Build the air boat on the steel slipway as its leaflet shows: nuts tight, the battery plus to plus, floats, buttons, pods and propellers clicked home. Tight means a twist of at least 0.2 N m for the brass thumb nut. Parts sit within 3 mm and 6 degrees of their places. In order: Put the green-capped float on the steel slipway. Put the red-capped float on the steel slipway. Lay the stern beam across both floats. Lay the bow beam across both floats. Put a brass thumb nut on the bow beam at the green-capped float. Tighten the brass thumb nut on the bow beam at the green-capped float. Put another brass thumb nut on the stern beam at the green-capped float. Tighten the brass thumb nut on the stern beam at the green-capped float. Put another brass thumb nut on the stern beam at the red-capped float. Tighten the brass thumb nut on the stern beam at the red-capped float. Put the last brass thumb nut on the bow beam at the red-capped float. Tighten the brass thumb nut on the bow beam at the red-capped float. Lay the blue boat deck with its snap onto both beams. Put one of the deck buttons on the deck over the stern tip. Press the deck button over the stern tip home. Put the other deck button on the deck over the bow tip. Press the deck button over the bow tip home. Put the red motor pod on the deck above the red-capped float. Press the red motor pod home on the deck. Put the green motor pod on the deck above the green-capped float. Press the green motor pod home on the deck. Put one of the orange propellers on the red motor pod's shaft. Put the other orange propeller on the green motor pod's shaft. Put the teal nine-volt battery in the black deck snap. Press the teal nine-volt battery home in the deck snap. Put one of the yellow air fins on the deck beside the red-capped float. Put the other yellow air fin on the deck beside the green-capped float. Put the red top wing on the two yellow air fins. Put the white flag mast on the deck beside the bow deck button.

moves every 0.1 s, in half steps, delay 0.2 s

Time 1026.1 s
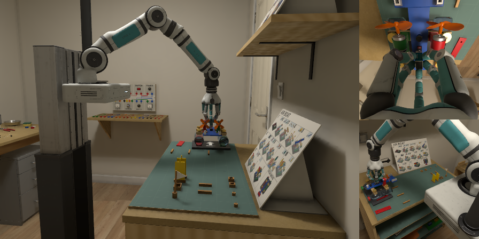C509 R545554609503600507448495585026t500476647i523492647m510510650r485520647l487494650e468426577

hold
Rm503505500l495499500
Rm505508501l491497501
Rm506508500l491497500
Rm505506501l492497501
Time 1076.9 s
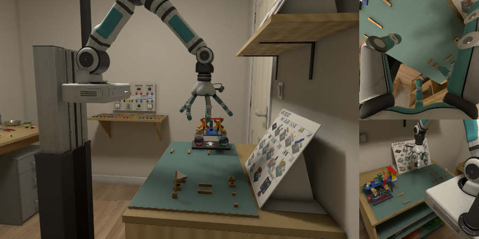C509 R524538523498600499460498408114t500432647i613464629m537551647r462552647l388463629e452406542

R457504377498522502500t500508500m493491500r507491500
R457508377498522502500t500508500m493491500r507491500
R457510379498522502500t500508500m493490500r507491500
R457512379498522500500t500509500m493490500r507490500
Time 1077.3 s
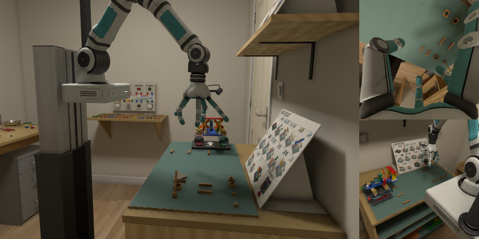C509 R514539496496600500445498416090t500442647i613464629m529540647r470541647l388463629e449407531

R457518381498522500500t500510500m493490500r507490500
R458526383500522502500t500511499m493490499r507490499
R460540387500520502500t500511499m493490499r507490499
R463554395498518502500t500511500m493490500r507490500
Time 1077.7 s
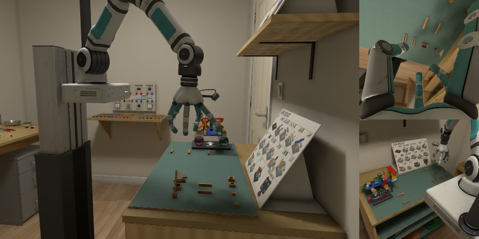C509 R505542470496600500432497427064t500453647i613464629m521529647r478530647l388463629e447411518

R472568421498516500500t500511500m493490500r507490500
R481574448498512500500t500511500m494492500r507491500
R489562475498508500500t500511500m497496500r503495500
R495542493498504500500t500511500m498497499r503496499
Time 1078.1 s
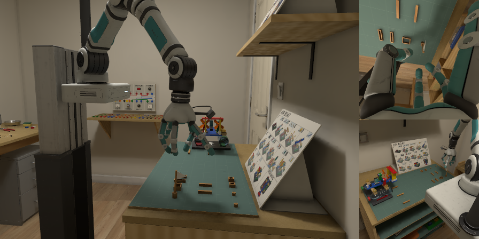C509 R497556449495600501423497437036t500467647i613464629m513517647r486519647l388463629e449422504

R498518502t500511500m499498500
R500504502498500500500t500501499m498497499r503496499
Rt500503497i496501503m496495497r504495497l502501502
Rt500503500i500499500m499500500r500500501l500500499
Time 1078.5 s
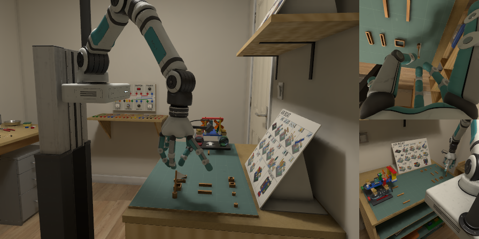C509 R497564447495600501421496439020t500480647i613464629m510514647r490514646l388463629e451429499

Rt500502500i501500499m499499500r500500499l500500499
Rt500504499i498501502m498497499r502498499l501501501
R498496504t500500501i501500499m502502501r499502501l498500499
R499496506t500499501m501501501r499501501
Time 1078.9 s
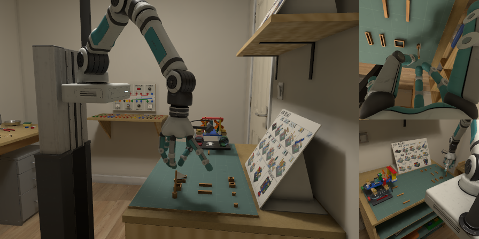C509 R497564447495600501421496439015t500482646i612464630m508512646r492512646l389464630e451429499

Rt500503499i499500501m499499499r501498499l502500502
Rt500501501i501500499m501502501r499501501l500499500
Rt500501501
Rt500499501m502502501l499500499
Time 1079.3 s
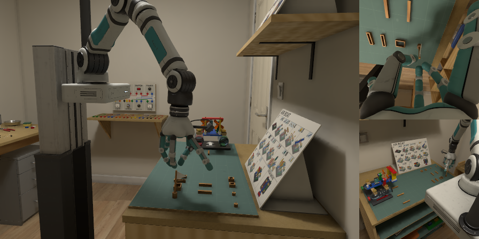C509 R497564447495600500421496439013t500484645i612464630m508511646r492511645l388464630e451428499

R498512502
R498538502l499500499
R498554500
R498552500
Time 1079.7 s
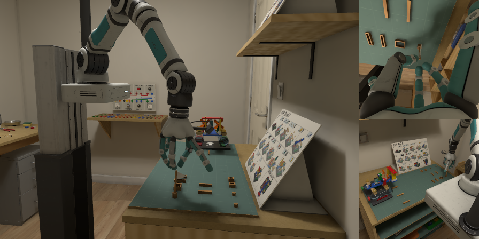C509 R497566447495600501421496439016t500484646i613464629m510513647r491513647l389464631e451429499

R498542502
R498532502
R498520502
hold
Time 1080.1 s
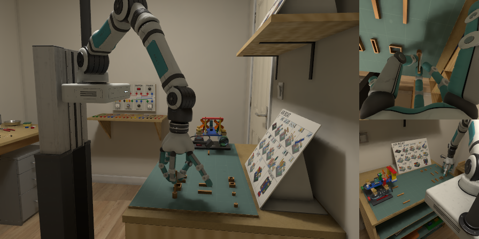C509 R497577447494600501421496439017t500484646i613464629m510513647r491513647l389464631e454436496

hold
hold
Rt500503500m498497500r503497500
Rt500505500m497496500r503496500
Rm497496500r504495500
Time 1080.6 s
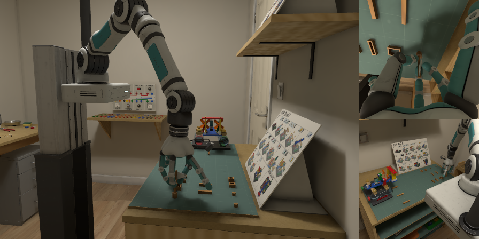C509 R497579447495600501421496439017t500484646i613464629m510513647r491513647l389464631e455438495

Rt500505500m496495499r504495499
Rt500505500m496495499r504494500
Rt500505500m496495500r505494501
Rt500501500m496496502r503497501
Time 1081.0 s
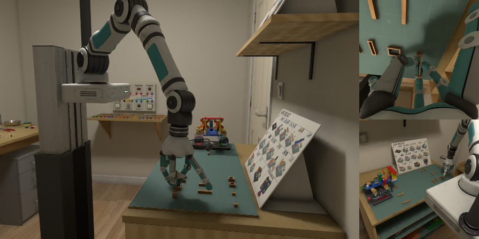C509 R497579447495600501421496439007t500489647i613464629m507509647r493509647l389464631e455438495

Rt500505497i499500501m497497497r504495495l499500499
Rt500509494i495501504m495493493r506491491l502501502
Rt500512493i494502505m494492491r507490490l505502504
R500490502i494502505l507502506
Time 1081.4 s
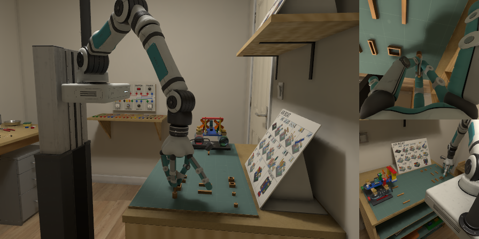C509 R497578447495600500421496439002t500490648i613464629m506507650r495507650l389464631e455438495

R498478502t500510494i494502505l507502505
R498468502i494502505r506490493l506502505
R498466502t500509494i494502504l505502504
R498466502i494502504l505502504
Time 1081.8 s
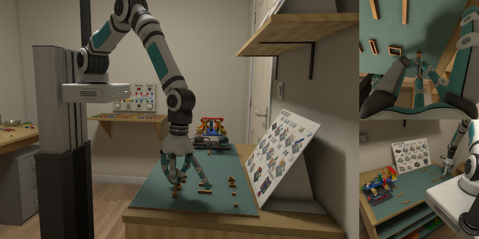C509 R497577447495600500421496439001t500492646i606466635m505507647r495507647l396466637e454437496

R498466500i493502504l502500501
R498466500i493502504
R498468502i493502504
R500466502i494502503l502501501
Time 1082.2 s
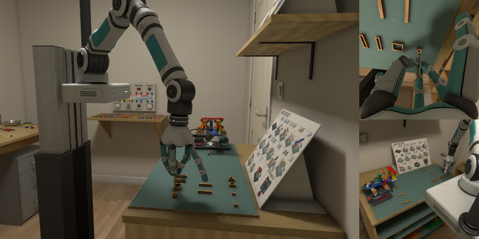C509 R497570447495600500421496439001t500492646i599468640m505507647r495507647l401468641e453432498

R500466502i495502503l503501502
R498466502
R498468502m495491494l503501502
R498466502
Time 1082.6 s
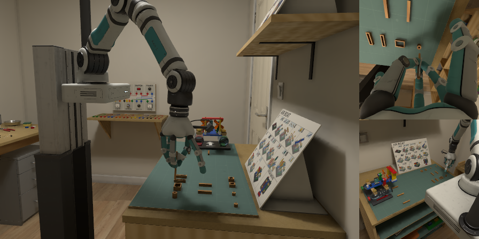C509 R497563447495600500421496439001t500492646i591470644m505507647r495507647l403468641e451428500

R498468502
R498466502
R498466502
R499460506500494500500
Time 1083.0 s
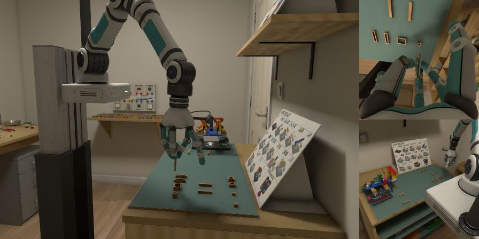C509 R497556447495600500421496439001t500492646i589471645m506507647r495507647l405469643e449424502

R501448512500484500500
R507438533500466500500
R515436566500444500500
R522442591500430500500
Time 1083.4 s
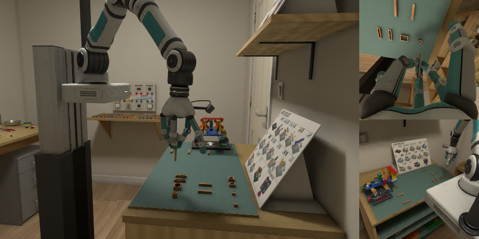C509 R497547448495600500424496435001t500492646i589471645m506507647r495507647l405469643e446419505

R525456605500422500500
R526470611502418500500t500509495r505489493
R526478611502418500500
R526482609502418500500
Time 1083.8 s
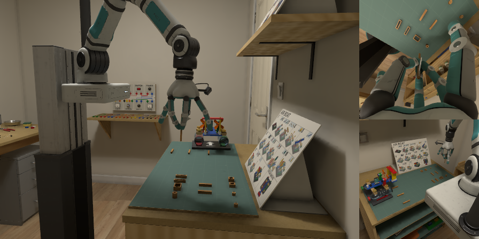C509 R502535466496600497465496406001t500492646i589471645m506507647r495507647l405469643e443409518

R526486609502418500500
R526488609502418500500
R526490609504418500500
R526492609504418500500
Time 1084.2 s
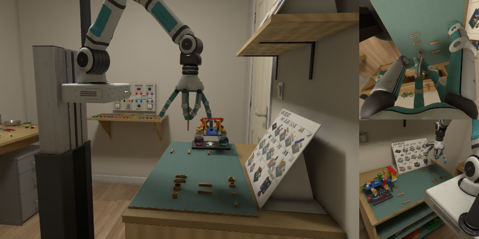C509 R509532490497600495527496404001t500491646i589471645m506507646r495506647l405469643e442403531

R526494609502418500500
R526494609502418498500
R524494609504418500500
R527496607504418500500
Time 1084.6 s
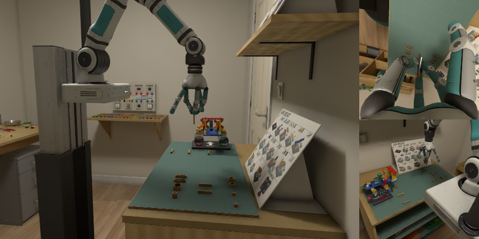C509 R515530514500600495578497438001t500491646i589471645m506507646r495506647l405469643e442401540

R527496607502416500500
R527498607502416500500
R527498607502418500500
R527498607502418500500
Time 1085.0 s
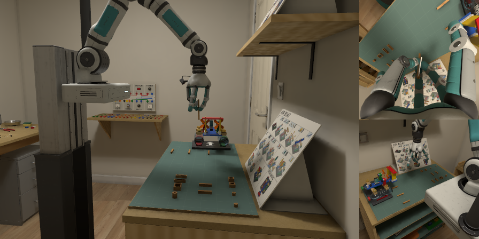C509 R522529539502600497600498496001t500491646i589471645m506507646r495506647l405469643e443401549

R527498607502418502500
R527500607502418502500
R527500607502418500500
R525500607502418500500
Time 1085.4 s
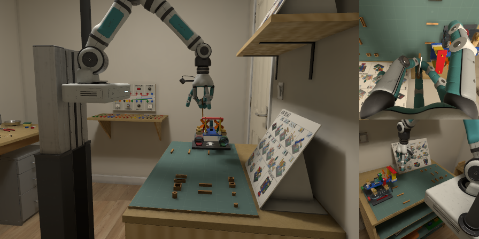C509 R528529563501600499583500556001t500491646i589471645m506507646r495506647l405469643e448403557

R525500607502418500500
R527502607500416500500
R527504607500416500500
R527506607502418500500
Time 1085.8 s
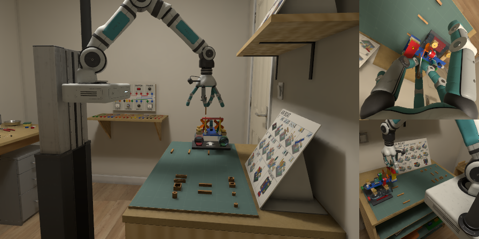C509 R535530587501600500534500594001t500491646i589471645m506507646r495506647l405469643e454408566

R527506607502418500500
R525510601500422500500
R522516593500428500500
R517528570502444500500
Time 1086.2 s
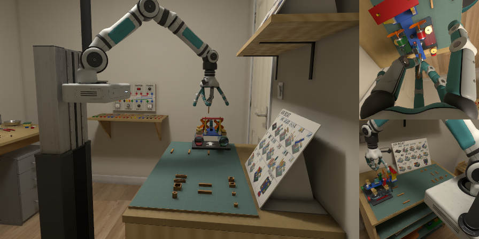C509 R542531611500600500472500596001t500491646i589471645m506507646r495506647l405469643e460417577

R506540537502468498500
R501546510502488498500
R498544500500496498500
R498532498
